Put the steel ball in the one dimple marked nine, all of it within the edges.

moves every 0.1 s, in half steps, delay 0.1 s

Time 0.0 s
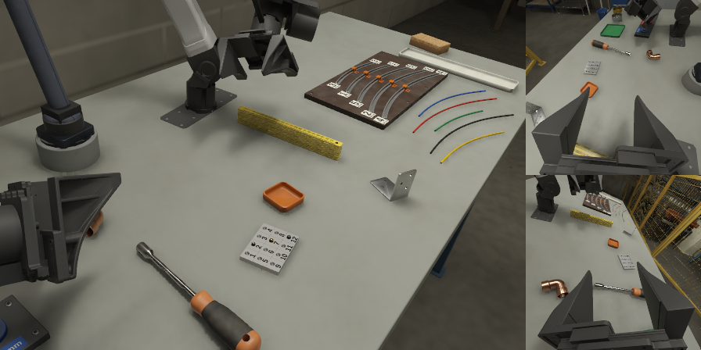C537 R458586353576527559562440449075 L494586424486553417411531535075

hold
L502500496502504496500
L503502488503510492500
L508506471509522479500
L513508451514534465500
L516508437515546453500
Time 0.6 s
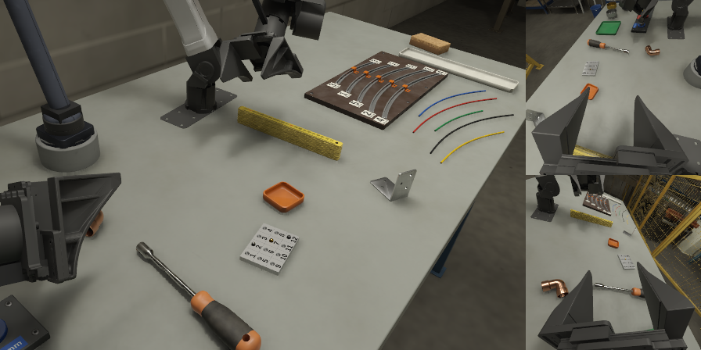C537 R458586353576527559562440449075 L495586420482557420418536544075

L515510431516552447500
L515512429516556443500
L515514427514560441500
L513516427512560441500
L511518429510558441500
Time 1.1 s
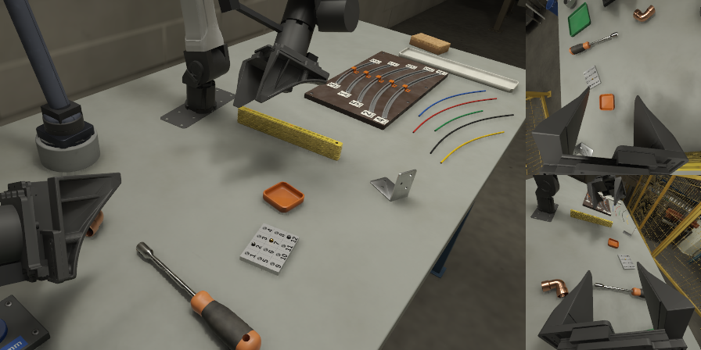C537 R458586353576527559562440449075 L499589403481575436466556576075

L509520429508558439500
L511522429506560437488
L511522431504558438500
L509522431502558438487
L509524431498558438500
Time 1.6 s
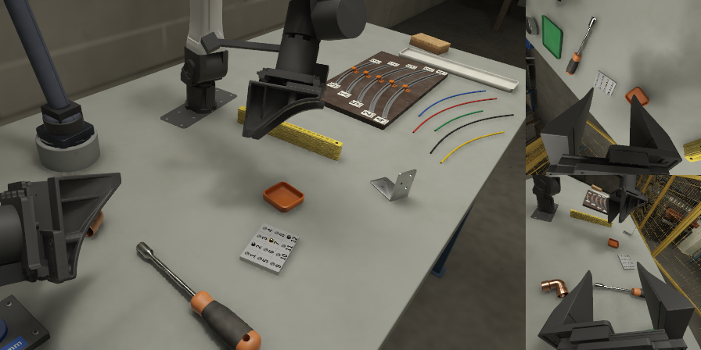C537 R458586353576527559562440449075 L502594387494585447532552579053

L509528431496558438488
L509532433496556436500
L508534437494554436488
L506538441490550441500
L506548447490546445488
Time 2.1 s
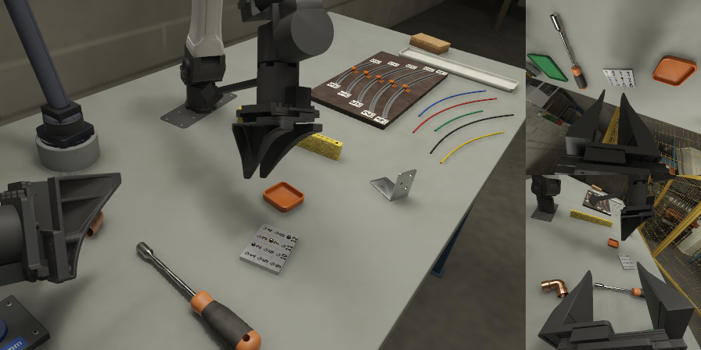C537 R458586353576527559562440449075 L504601372512581443583523551027

L505552458493536456500
L502550470494526470500
L499540482497514482500
L499528490
L500518494
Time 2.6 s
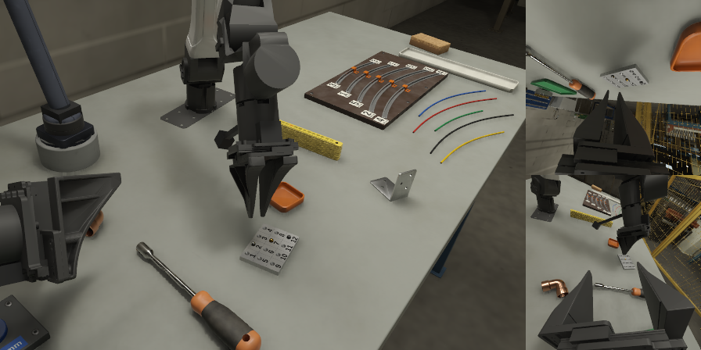C537 R458586352576527559562440449075 L505611365520573435595500530015

hold
hold
hold
L498512496502504498500
L497518490500508494500
L499526484500510494500
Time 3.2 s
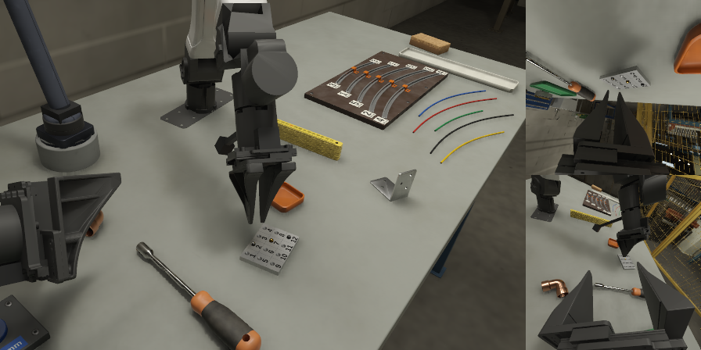C537 R458586353576527559562440449075 L505612363520573434596500529015

L499528482500508494500
L499526484500506496500
L497520488
L500512494
hold
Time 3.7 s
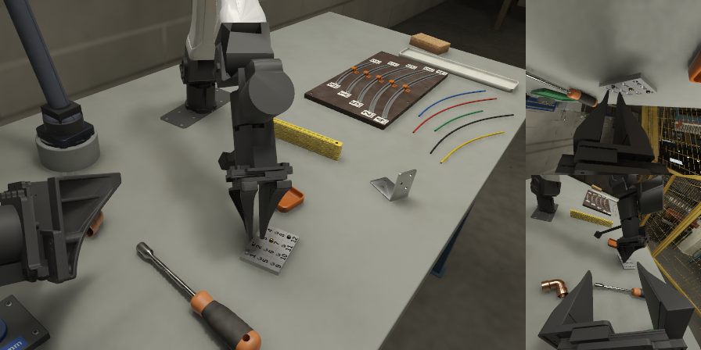C537 R458586352576527559562440449075 L505617360520572433597497525015

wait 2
L496508500
L494510500502502500500
L494512502
L496512502
L498512502
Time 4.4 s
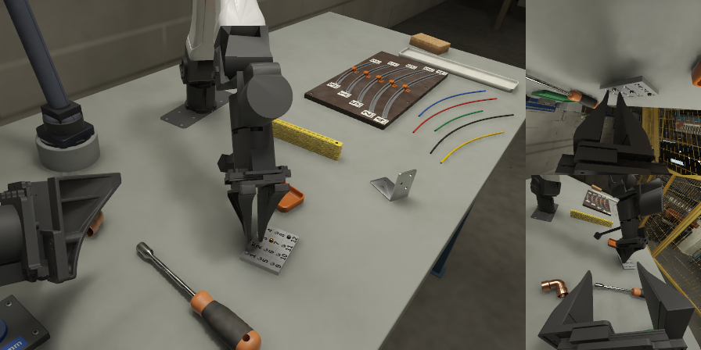C537 R458586353576527559562440449075 L504618360519572433597496524015

hold
L498508500
hold
hold
L498506502502502500497
hold
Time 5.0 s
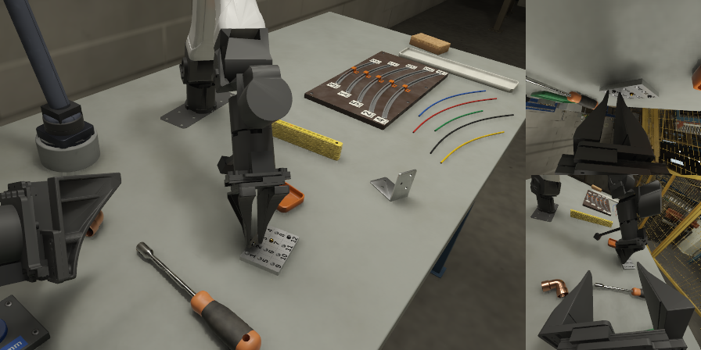C537 R458586353576527559562440449075 L505619360519572433597496524014

L496508500502502500497
hold
L498506502502500500497
hold
hold
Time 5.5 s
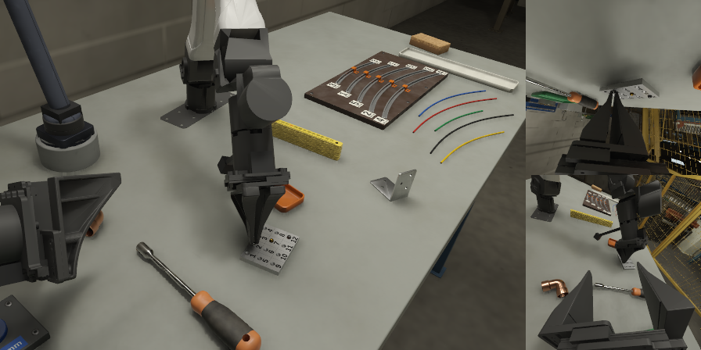C537 R458586353576527559562440449075 L504619360519572433597496524005

hold
L498500502
L500492500500500500508
L506478494502498500500
L511462483500496500500
L522460464
L529476456498496500500
L531504462
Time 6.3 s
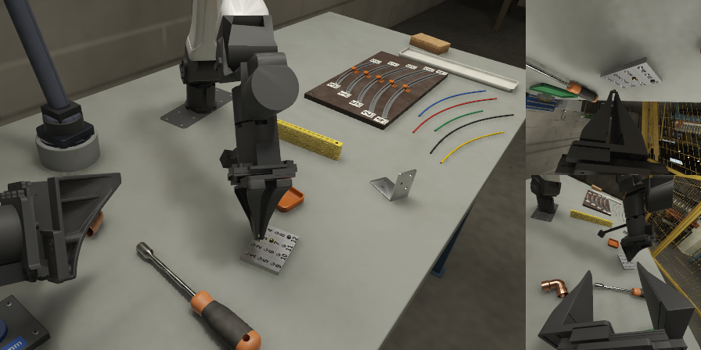C537 R458586353576527559562440449075 L507613356521571433597496526005

L526526476
L515530489502498500500
L508522493
L506510496
hold
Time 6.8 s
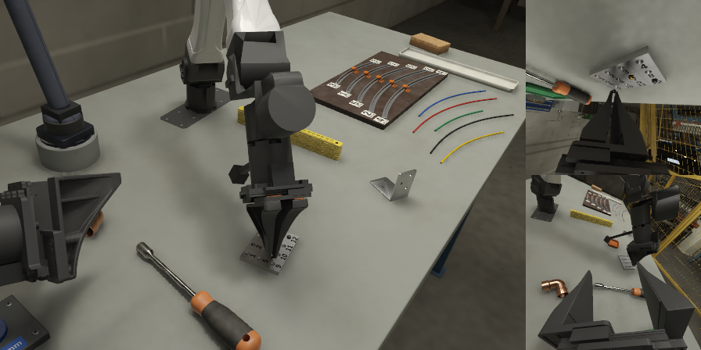C537 R458586353576527559562440449075 L511617352522572434596496527005

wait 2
L504510502
L506514502
L506514504502498500500
L504514502
L502512502
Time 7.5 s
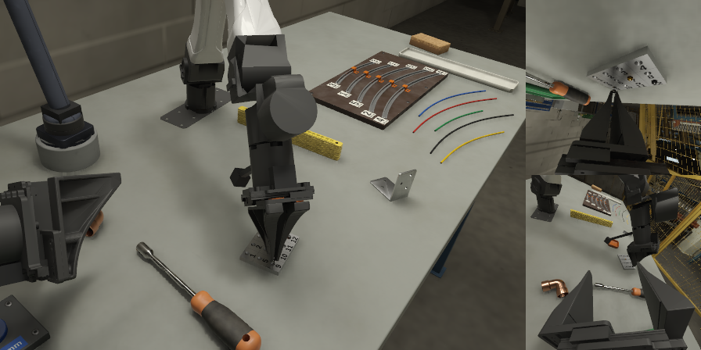C537 R458586353576527559562440449075 L512618351522572434596496528005

L502512502
hold
hold
hold
L502508502500500500510
hold
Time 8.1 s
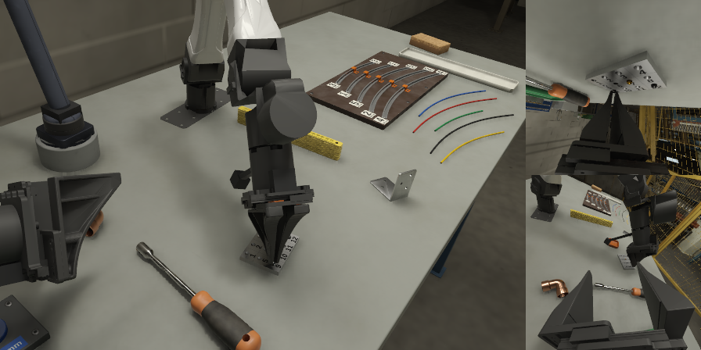C537 R458586353576527559562440449075 L512618351522572434596496528005

hold
hold
L500502504
L500494504
L503476508
L499450514
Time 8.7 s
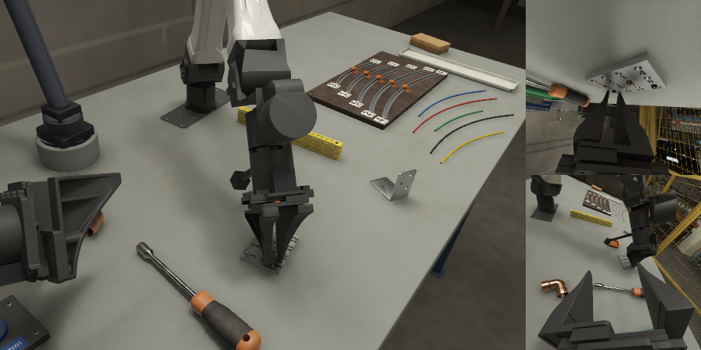C537 R458586353576527559562440449075 L512618351522571434596496528015

L496424522500500500520
L494408536
L489408551498500500527
L484416563
L482438563500500500520
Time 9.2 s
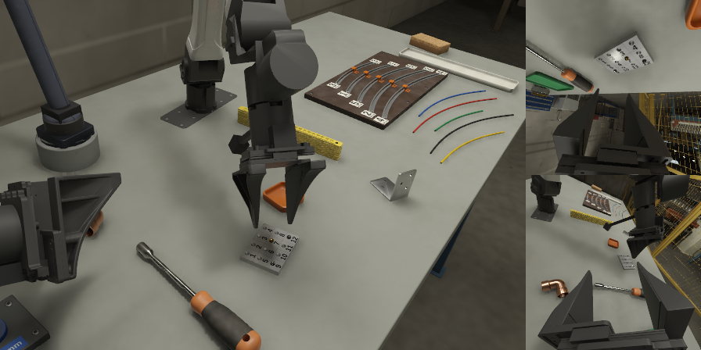C537 R458586353576527559562440449075 L510604358522572434596496528055

L486464555
L492484537
hold
hold
hold
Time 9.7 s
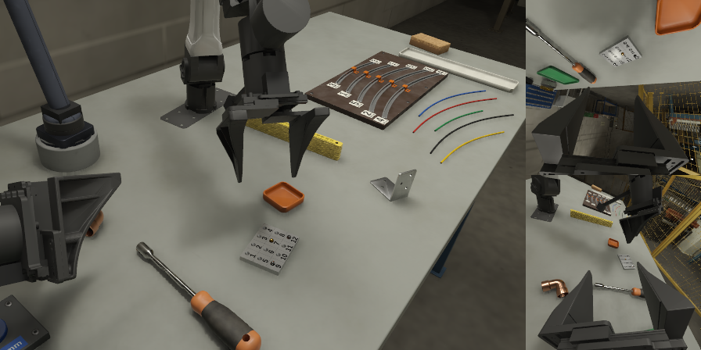C537 R458586353576527559562440449075 L508595368522572435596496528075

hold
hold
hold
hold
hold
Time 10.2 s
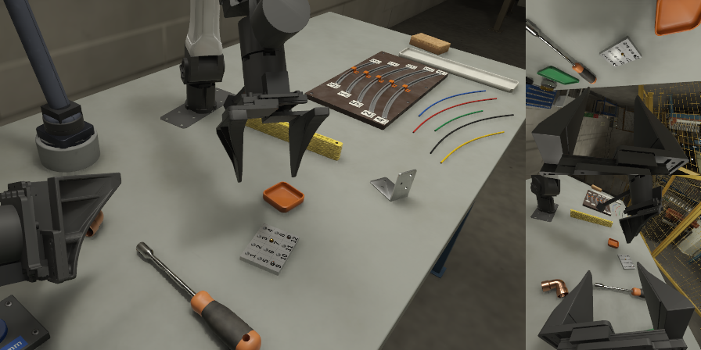C537 R458586353576527559562440449075 L508595368522572435596496528075

hold
hold
hold
hold
hold
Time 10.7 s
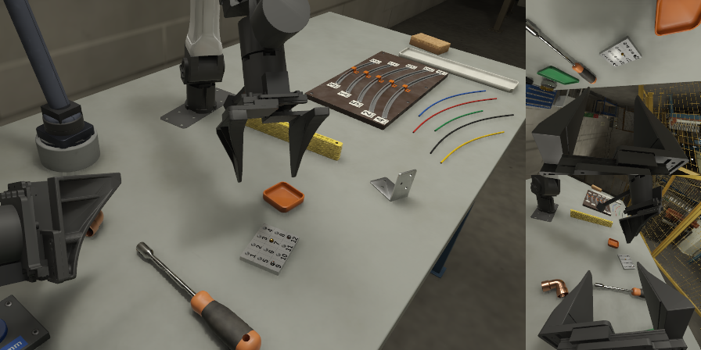C537 R458586353576527559562440449075 L508595368522572435596496528075

done
